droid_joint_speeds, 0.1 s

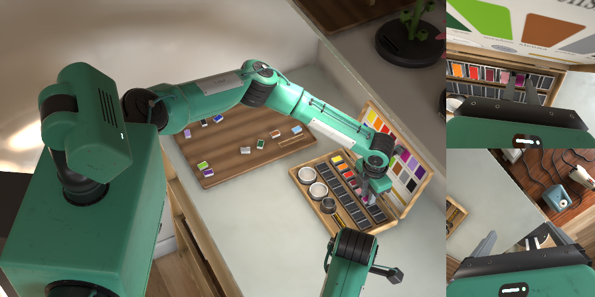R joints 62 9 -72 92 -117 103 -105, 541 51 237, 0 0 -100, 0 -100 0, 110. L joints 54 50 -76 65 75 -67 47, 635 473 41, 1 -1 -100, 53 -85 1, 22. Torso joints 842. Camera 400 -592 1509, -11 63 -77, 99 12 -4

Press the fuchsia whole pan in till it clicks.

[0.00, 0.00, 0.00, 0.00, 0.00, 0.00, 0.00, 0.00, 0.01, -0.10, 0.01, -0.10, -0.02, 0.00, 0.00, 0.80, 0.000]
